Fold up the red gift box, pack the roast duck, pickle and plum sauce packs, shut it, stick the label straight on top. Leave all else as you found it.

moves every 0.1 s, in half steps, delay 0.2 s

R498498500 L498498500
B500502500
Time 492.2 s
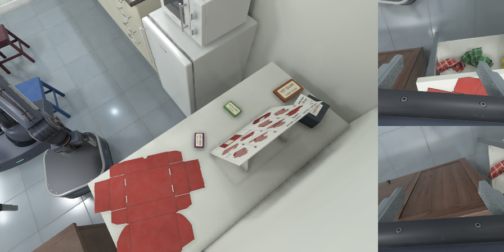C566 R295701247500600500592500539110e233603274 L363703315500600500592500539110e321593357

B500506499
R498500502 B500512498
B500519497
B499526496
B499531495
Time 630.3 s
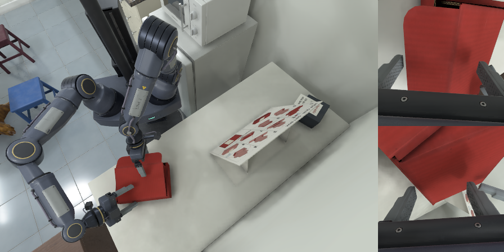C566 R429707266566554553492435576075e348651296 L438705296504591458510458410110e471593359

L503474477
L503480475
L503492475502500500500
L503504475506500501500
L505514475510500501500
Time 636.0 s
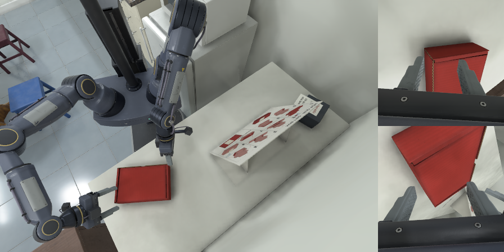C566 R411700265554574540499453588075e339631306 L473699303500591458500458409050e495591381

R458484532473490522500 L601510531482496500500
R472490518483494512500 L588508529482494498500
L578506528484492498500
R498500500 L575504531484492498500e518506530
L585502537482490498500e520506532
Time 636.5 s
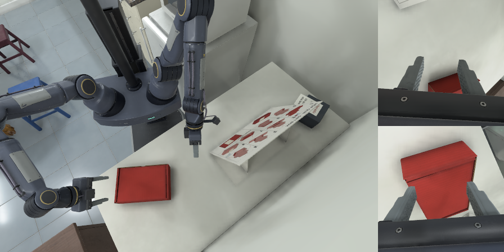C566 R402697272539588526498473596075e336618315 L498702311501583444502444417050e498591391

L597500548478486499500
L596498554478484499500
L596496558479480497500
L592494559481478496500
L593494563483478496500
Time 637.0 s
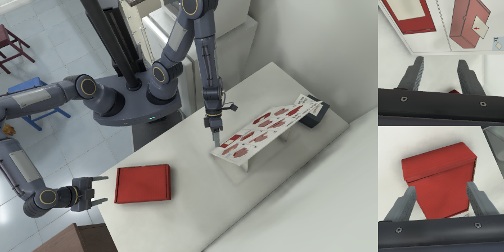C566 R402697271539588526498472596075e336618315 L522703322510571430510429430050e501592398

L591492567485476496500
L591492567487474496500
L591490567489474495500
L593490569492472497500
L591490567496472499500
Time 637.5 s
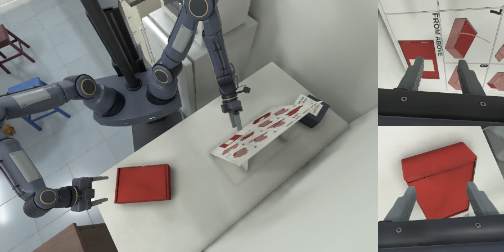C566 R402697271539588526498472596075e336618315 L547701340529560425521420444050e504594399

L591490565498472498500
L593490563498472498500e515510508
L595490562498472498500
L597490562500474498500
L594492557500478498500
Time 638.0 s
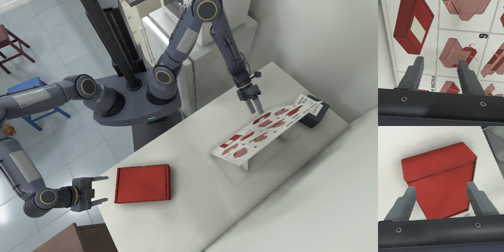C566 R402698271539588526498472596075e336619315 L572698357548557433533418454050e509596400

L598494556498478496500
L596496554495482495500
L597496552495486495500
L597498550493488493500
L597498550493490491500
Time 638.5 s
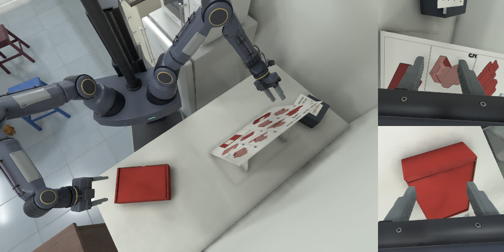C566 R402697271539588526498472596075e336619315 L598697372561554442539416463050e518603400

L584498544493492491500
L546498526
hold
L496496501500500498500
hold
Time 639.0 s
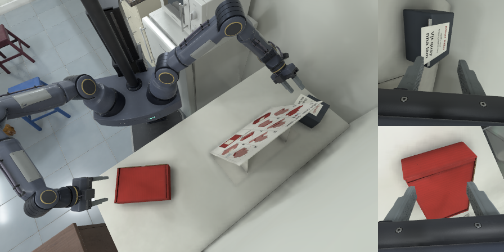C566 R402697271539588526498472596075e336619315 L618698383567548443537412470050e527612401

L498498500
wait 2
L496496501
R496498502
hold
L498498500
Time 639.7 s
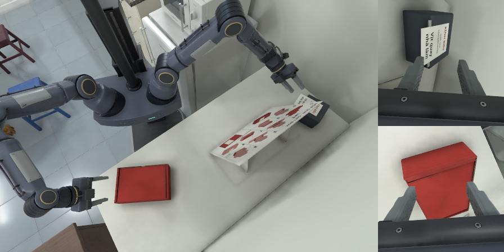C566 R402697271539588526498472596075e336619315 L618697382568547443536412470050e527612401

hold
L498500500500500500482
L498524500493500491500
L500558500481500480500
L510566497481498478500
L525542487488498485500
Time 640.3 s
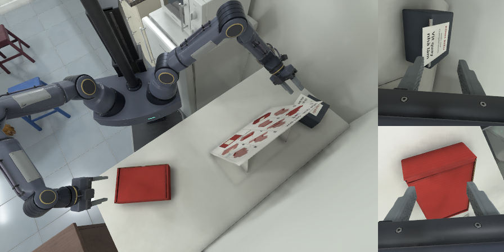C566 R402697271539588526498472596075e336619315 L618703382570539441530408475050e532618402

L531522476
L531510472500500498500
L522504481
hold
hold
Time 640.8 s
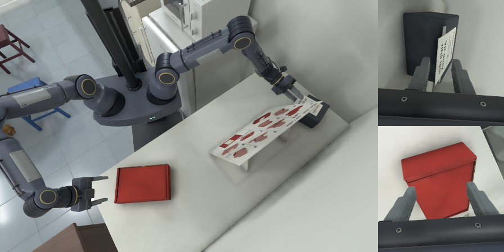C566 R402697271539588526498472596075e336619315 L625710376573531439524405480032e539628401

L496498501500500500468
hold
hold
hold
L498496502
hold
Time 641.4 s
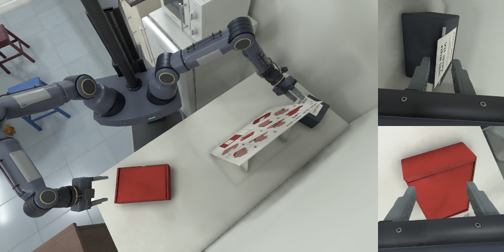C566 R402697272539588526498472596075e336618315 L625711376573531439524405480021e539628401

hold
L495488505
L491464507
L487430512
L484410514
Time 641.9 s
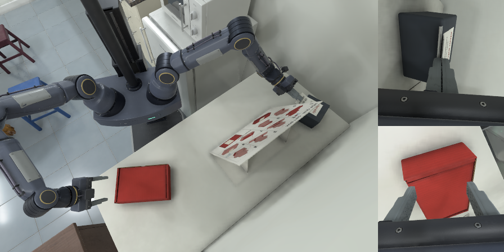C566 R402697272539588526498472596075e336619315 L625708376573531439524405480000e537625401

L487430510e467452510
L493466505
hold
hold
L507480507493486493500
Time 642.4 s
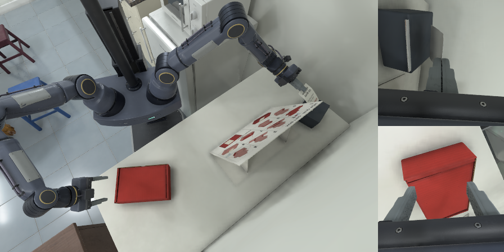C566 R402697272539588526498472596075e336618315 L623693378573531440524405480000e530615402

L516460514488472483500
L514452518488468481500
L511452521490468481500
L503450524491468479500
L497450525491468479500
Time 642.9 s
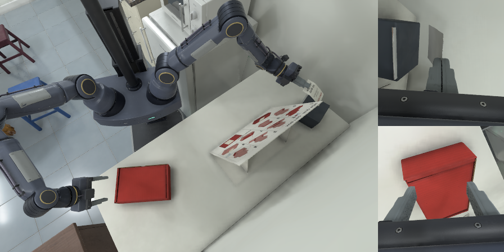C566 R402697272539588526498472596075e336618315 L626686381586518453516402491000e528612401

L491446525491468479500
L485446522493468477500
L472444516495468476500
L461444507495468476500
L444438489497472476500
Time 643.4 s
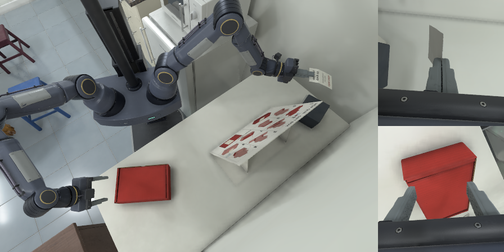C566 R402697272539588526498472596075e336618315 L624672387598497480497400500000e523607397

L429438469497476478500
L425444447498486482500
L427456431498496488500
L427464419499504492500
L426470413499508494500
